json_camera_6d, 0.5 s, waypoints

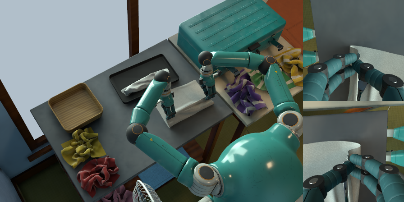R 293 -24 1925, 16 75 64, 49 50 -71, 0, tips 0 -7 145, 12 3 147, -12 1 147. L 86 72 1853, 15 75 65, -50 -51 70, 0, tips 0 6 145, 12 -3 147, -12 -4 147. Base. Camera 2466, 2 -52 -85
{"right": {"position": [0.293, -0.024, 1.925], "rotation": [0.856, -0.427, 0.292, 0.493, 0.502, -0.711], "gripper": 0.000, "thumb": [0.000, -0.007, 0.145], "index": [0.012, 0.003, 0.147], "middle": [-0.012, 0.001, 0.147]}, "left": {"position": [0.086, 0.072, 1.853], "rotation": [-0.854, 0.429, -0.292, -0.496, -0.507, 0.705], "gripper": 0.000, "thumb": [0.000, 0.006, 0.145], "index": [0.012, -0.003, 0.147], "middle": [-0.012, -0.004, 0.147]}, "base": [0.000, 0.000, 0.000]}

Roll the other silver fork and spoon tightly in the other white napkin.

{"right": {"position": [0.281, -0.030, 1.954], "rotation": [0.855, -0.428, 0.292, 0.484, 0.459, -0.745], "gripper": 0.000, "thumb": [0.000, 0.019, 0.129], "index": [0.012, -0.019, 0.135], "middle": [-0.012, -0.020, 0.135]}, "left": {"position": [0.072, 0.066, 1.883], "rotation": [-0.854, 0.431, -0.291, -0.485, -0.457, 0.746], "gripper": 0.000, "thumb": [0.000, -0.020, 0.130], "index": [0.012, 0.017, 0.136], "middle": [-0.012, 0.018, 0.135]}, "base": [0.000, 0.000, 0.000]}
